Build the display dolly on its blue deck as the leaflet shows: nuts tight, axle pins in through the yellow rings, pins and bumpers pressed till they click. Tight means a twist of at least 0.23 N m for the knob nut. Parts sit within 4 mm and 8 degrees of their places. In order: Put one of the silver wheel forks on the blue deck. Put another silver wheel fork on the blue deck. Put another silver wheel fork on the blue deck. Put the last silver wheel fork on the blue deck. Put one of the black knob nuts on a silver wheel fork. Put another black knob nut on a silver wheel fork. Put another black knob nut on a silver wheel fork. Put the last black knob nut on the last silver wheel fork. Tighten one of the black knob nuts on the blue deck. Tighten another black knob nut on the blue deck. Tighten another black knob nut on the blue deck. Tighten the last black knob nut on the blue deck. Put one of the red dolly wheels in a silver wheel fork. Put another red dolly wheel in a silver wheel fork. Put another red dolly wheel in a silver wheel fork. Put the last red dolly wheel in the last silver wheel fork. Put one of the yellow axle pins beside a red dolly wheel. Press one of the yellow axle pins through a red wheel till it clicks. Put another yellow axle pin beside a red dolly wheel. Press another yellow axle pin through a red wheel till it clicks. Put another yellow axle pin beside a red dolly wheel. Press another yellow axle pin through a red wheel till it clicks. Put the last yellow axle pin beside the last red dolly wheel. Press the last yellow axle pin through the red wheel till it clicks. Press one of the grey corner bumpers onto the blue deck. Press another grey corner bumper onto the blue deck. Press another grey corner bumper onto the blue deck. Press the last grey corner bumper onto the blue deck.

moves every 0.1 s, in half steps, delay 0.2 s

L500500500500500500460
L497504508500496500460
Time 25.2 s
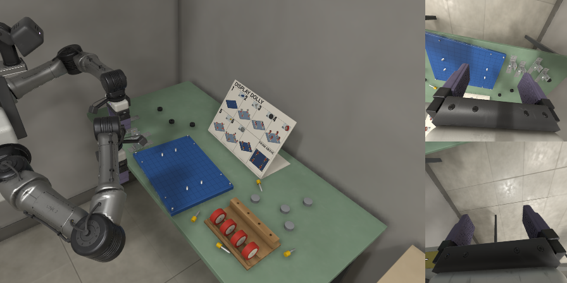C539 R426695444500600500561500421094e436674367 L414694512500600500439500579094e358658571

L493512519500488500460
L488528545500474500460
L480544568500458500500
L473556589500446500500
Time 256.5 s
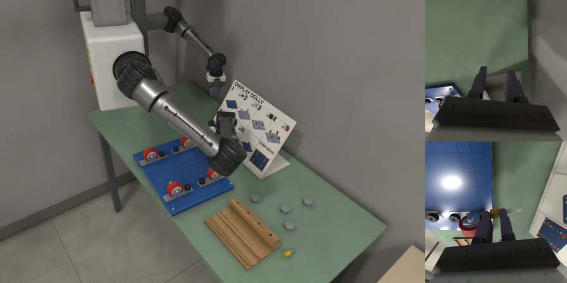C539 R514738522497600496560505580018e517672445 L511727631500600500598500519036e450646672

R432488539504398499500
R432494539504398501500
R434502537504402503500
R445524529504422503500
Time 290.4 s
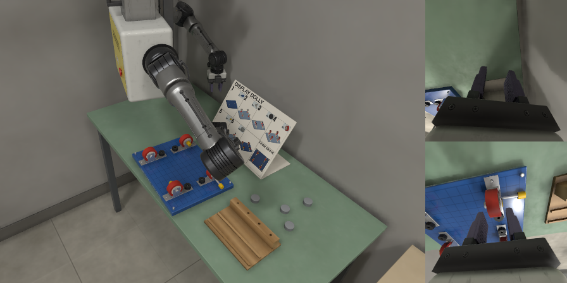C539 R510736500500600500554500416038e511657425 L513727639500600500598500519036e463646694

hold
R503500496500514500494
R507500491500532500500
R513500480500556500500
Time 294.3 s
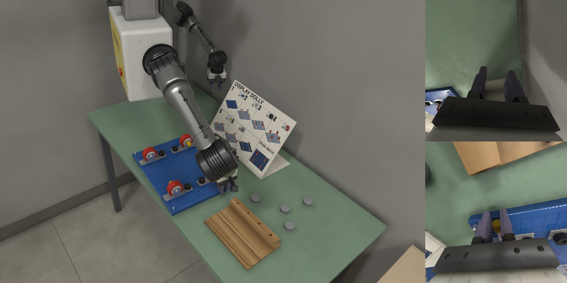C539 R521755484501600498414500449017e507657422 L513727640500600500598500519036e463646694

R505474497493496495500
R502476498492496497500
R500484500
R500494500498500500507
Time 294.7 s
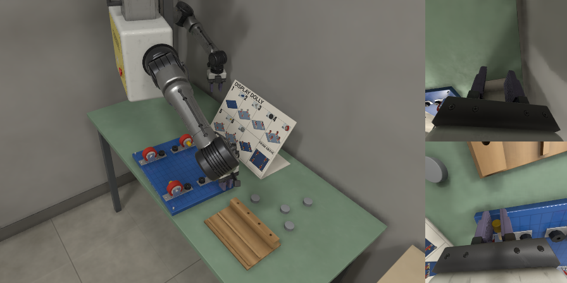C539 R523749483505600493416500446018e507655422 L513727640500600500598500519036e463646694

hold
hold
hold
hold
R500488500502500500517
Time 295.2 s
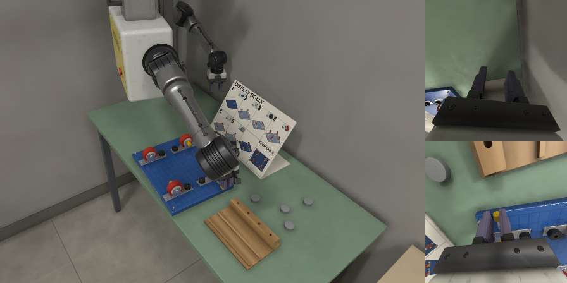C539 R523748483505600492416500446015e507654422 L513727640500600500598500519036e463646694

R500478500504500503500
R500482500509502505500
R500494500515504508500
hold
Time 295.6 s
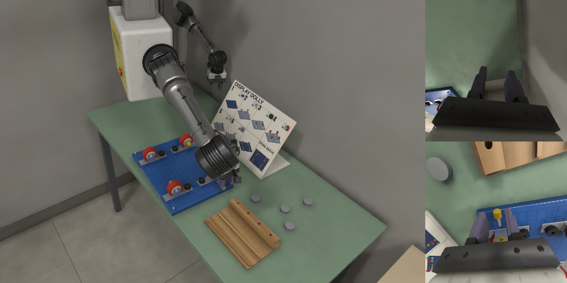C539 R523745483504600494416500446032e507652421 L513727639500600500598500519036e463646694

R500500500504500503500
hold
R500500500
R500502498
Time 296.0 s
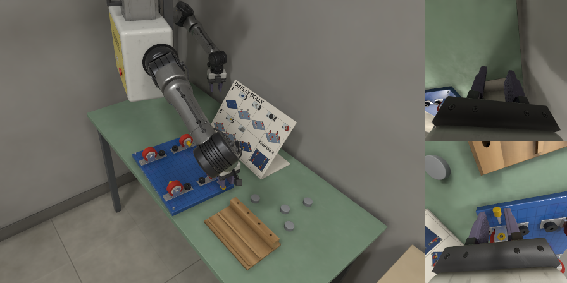C539 R523745483500600500415500447032e506650420 L513727640500600500598500519036e463646694

R498512500
R498524500500500502500
R500532500
R500536500
R500532500
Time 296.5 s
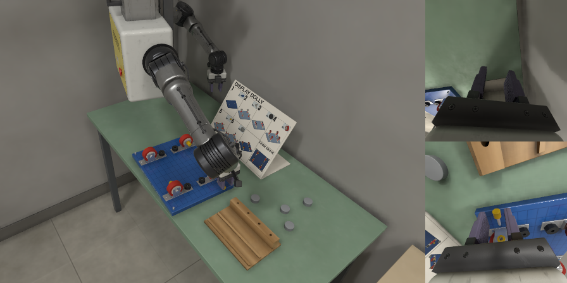C539 R523747483500600500415500447032e506651420 L513727639500600500598500519036e463646694

R498526502
R500516500
hold
hold
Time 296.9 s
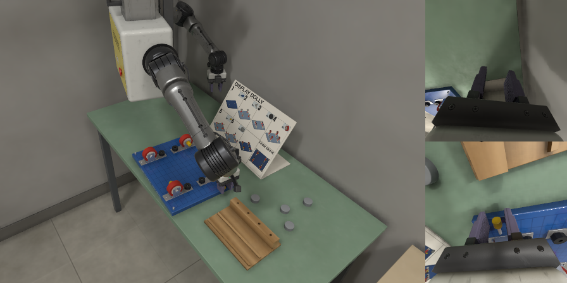C539 R523754483499600500415499447032e507656422 L513727640500600500598500519036e463646694

R500500500500500500483
hold
hold
hold
hold
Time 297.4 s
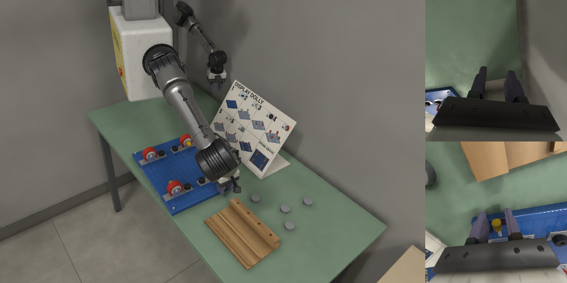C539 R523755483499600500415499447032e507657422 L513727640500600500598500519036e463646694

hold
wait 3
R500492500
R500484500504498501500
R500478500511498506500
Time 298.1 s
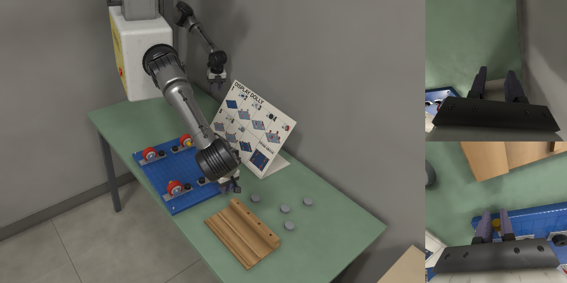C539 R523755483499600500415499447017e507657422 L513727640500600500598500519036e463646694

R500476500518498513500
R500478502518498513500
R502484502515500508500
R500492502507500505500
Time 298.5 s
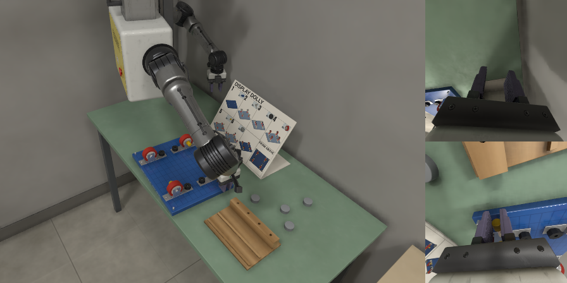C539 R523750483494599509416500446017e506650420 L513727639500600500598500519036e463646694

hold
hold
R500500502496500497491
R497500506495500495491
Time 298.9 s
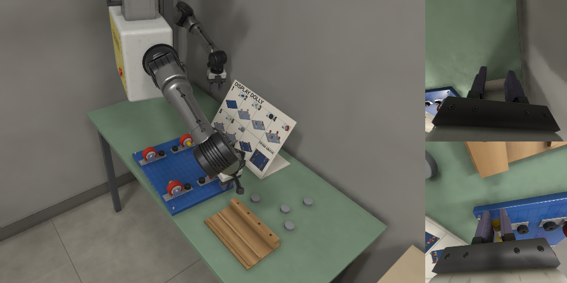C539 R522749483491599514416500445017e506649419 L513727640500600500598500519036e463646694

R492500511496500497491
R490500513
R492500515
R492500515
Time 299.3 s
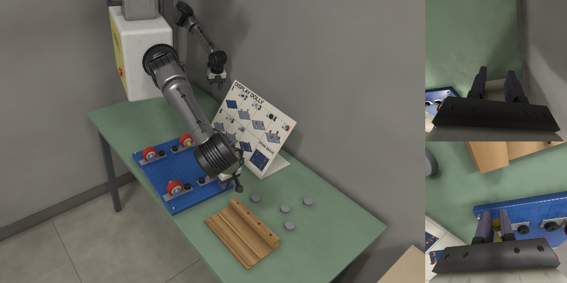C539 R521749485493599511416500446017e506651420 L513727640500600500598500519036e463646694

R490500515
R490500511
R495500505
R497500504500500500500
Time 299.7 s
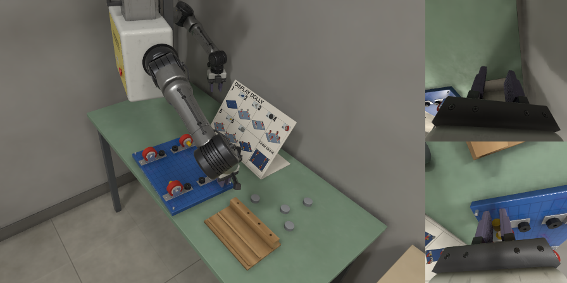C539 R520749488493599511416500445017e507652421 L513727640500600500598500519036e463646694

hold
R498500502
hold
hold
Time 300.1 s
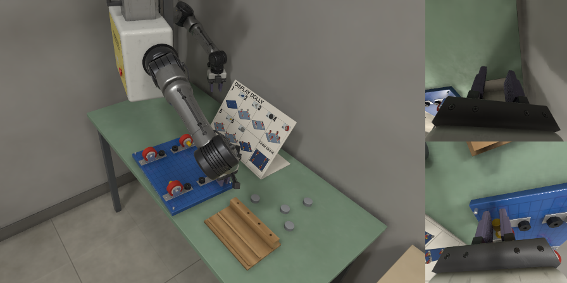C539 R520749488493599511416500446017e507653421 L513727639500600500598500519036e463646694

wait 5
R498500502500500500514
hold
hold
hold
R500498500500500500540
R500486500500500500540
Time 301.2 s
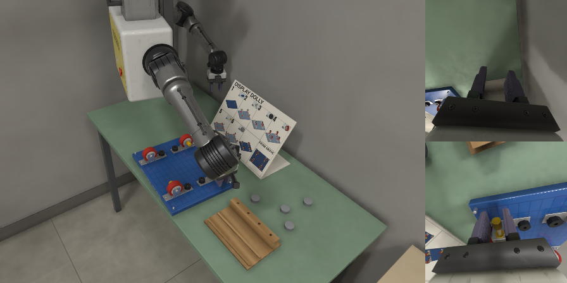C539 R519749488493599511416500446030e507653421 L513727640500600500598500519036e463646694

R500472500500500500540
R500452500500496500540
R500438500500488500537
R495450505498460498500
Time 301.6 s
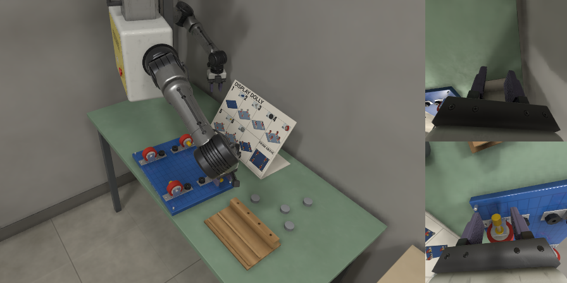C539 R519746489493599511416500446057e506651420 L513727640500600500598500519036e463646694

R490474513497430495500
R487492520495414495500
R487498520495408493500
R487502518497406494500
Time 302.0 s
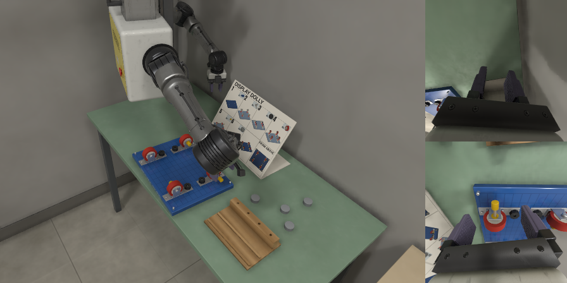C539 R518736490492599507435500424093e506646419 L513727639500600500598500519036e463646694

R488502516499406494500
R489500519501406492500e514516514
R489502521501408492500
R492512517501428494500
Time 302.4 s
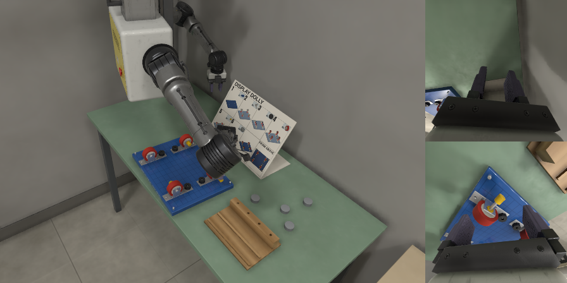C539 R515736494495600500499500400094e508652422 L513727639500600500598500519036e463646694

R492526511503450496500
R495540505502472498500
R500546500
R500544500
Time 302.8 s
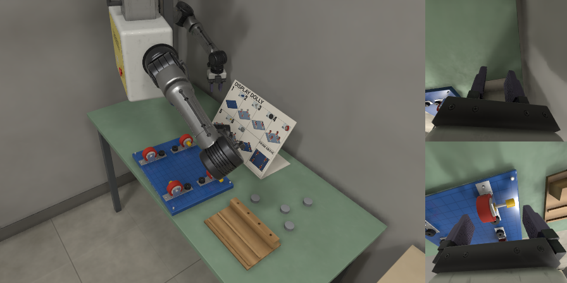C539 R513738497500600500551500414094e510656424 L513727640500600500598500519036e463646694

R500536500500502500480
R497520504
R497506506500500500471
R495500507
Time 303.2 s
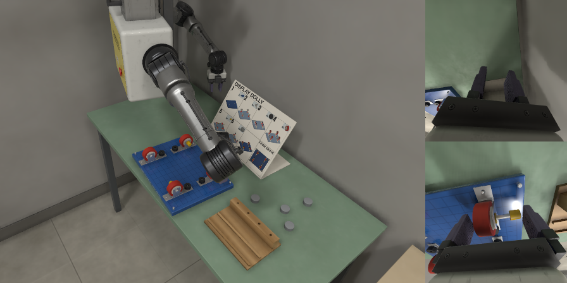C539 R513748497500600500555500416094e511661426 L513727640500600500598500519036e463646694

R492500511500500500460
R490500513500500500460
R492500513502500502460
R497500506502500502460
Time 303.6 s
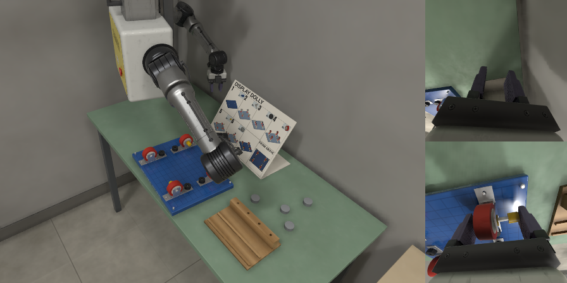C539 R513748498501600499554499416076e511663427 L513727639500600500598500519036e463646694

R500500500502500500460
R500500500502500500460
R500500500502500500460
hold
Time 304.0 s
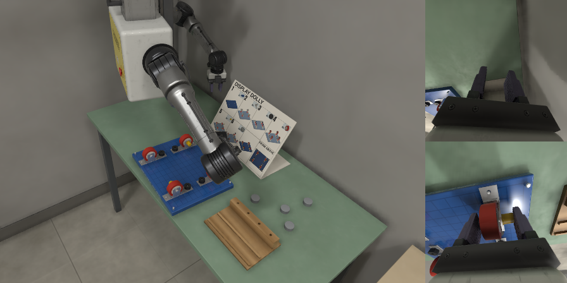C539 R512748500500600500555499416060e511664428 L513727640500600500598500519036e463646694

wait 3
R500500500500500502512
hold
R500500500502500500500
hold
hold
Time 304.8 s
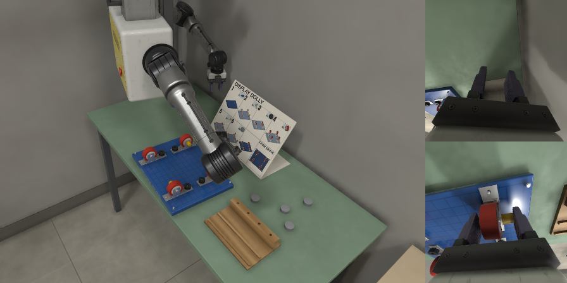C539 R512748500500600499555499416060e511664428 L513727640500600500598500519036e463646694

hold
hold
hold
R500496500
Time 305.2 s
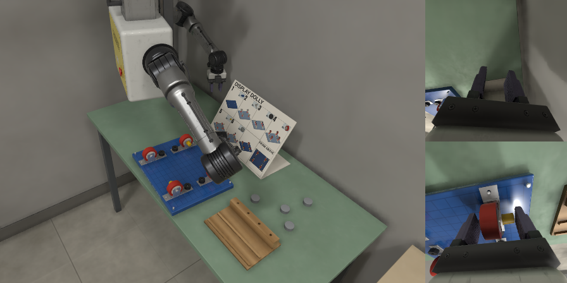C539 R512748500500600500555500416072e511664428 L513727640500600500598500519036e463646694

R500484500
R500466500
R504446501
R515438496500500500481
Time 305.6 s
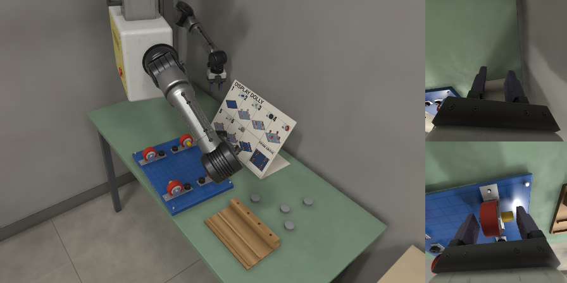C539 R512746500500600500555500416072e511663427 L513727640500600500598500519036e463646694

R553446485500498500500
R590464474
R611484471500498500500
R617500470500496500500
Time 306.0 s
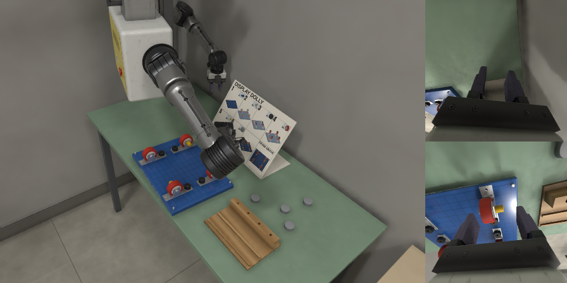C539 R519734498500600500555500417072e511655424 L513727640500600500598500519036e463646694

R618510468
R620514468500496500500
R618514468
R618514468500498498500e529512524
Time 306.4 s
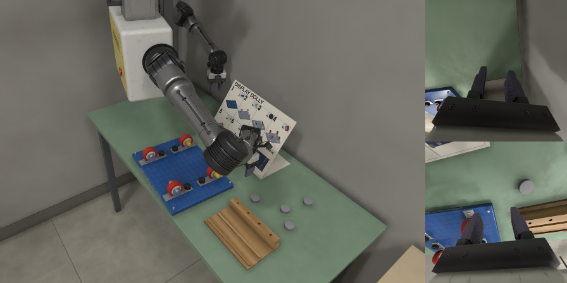C539 R544734491499600500557500418053e513651424 L513727640500600500598500519036e463646694

R618514468498496498500
R618514468
R617514470500498500500
R618516468500496500500
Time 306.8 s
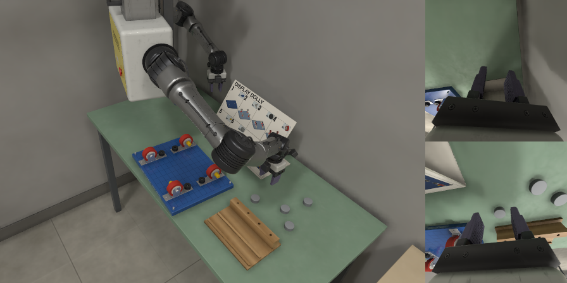C539 R570737484500600500559500419053e519654429 L513727639500600500598500519036e463646694

R618518468
R613524469498498498500
R603536472498498498500
R586546478498496498500
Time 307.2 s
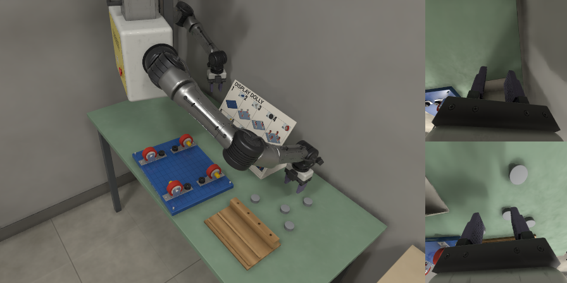C539 R595741477499600501561501421053e528661440 L513727639500600500598500519036e463646694

R552544487
R523536495
R506522497
hold
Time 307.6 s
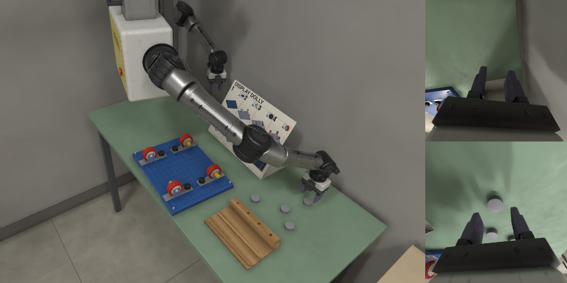C539 R611749473500600501562501422053e537669457 L513727640500600500598500519036e463646694

hold
R498502500
R497510504
R497520506
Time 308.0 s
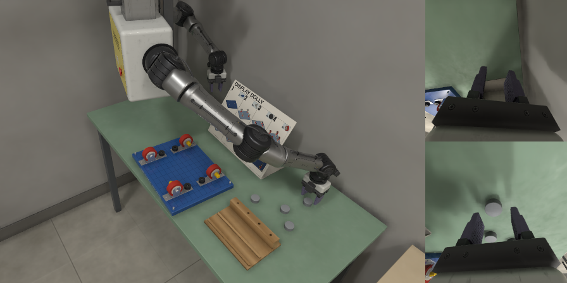C539 R611751473500600500562500422053e538670459 L513727639500600500598500519036e463646694

R497528506
R497532504
R498530502
R500524502
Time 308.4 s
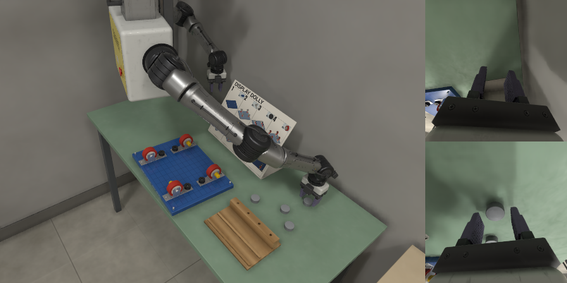C539 R610756474500600500562500422053e538672461 L513727640500600500598500519036e463646694

R500514500
hold
R500500500
R500500500500500500460
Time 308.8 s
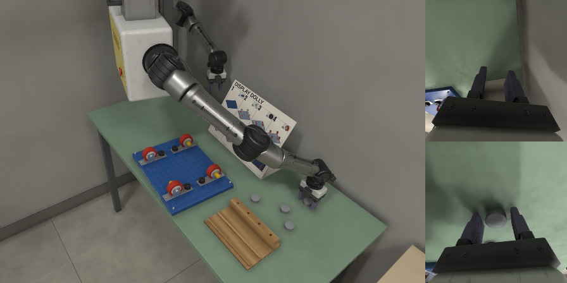C539 R610760474500600500562500422053e538675465 L513727640500600500598500519036e463646694

R500500500500500500460
R500500500500500500460
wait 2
R500500500500500500460
R500500500500500500462
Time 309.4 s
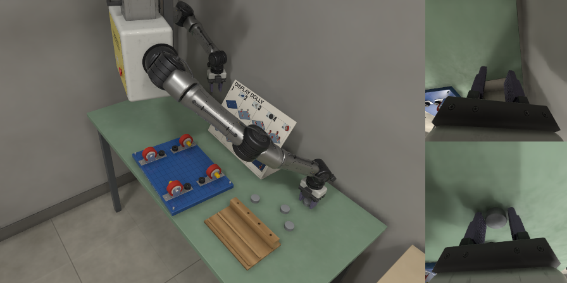C539 R610760474500600500562500422040e538675465 L513727639500600500598500519036e463646694

hold
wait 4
R500482500
R494466501500498500500e497474461
R471452506500490500500
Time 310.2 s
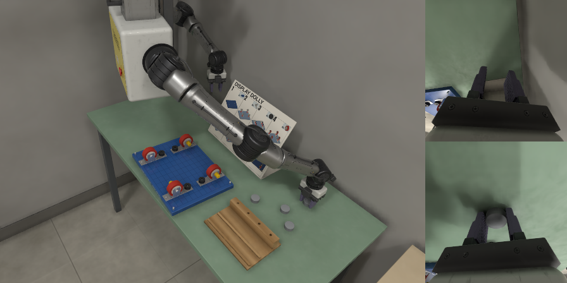C539 R610760474500600500562500422037e538675465 L513727640500600500598500519036e463646694

R446448513500482502500
R417452517500474502500
R394462524502466502500
R381470528502460500500
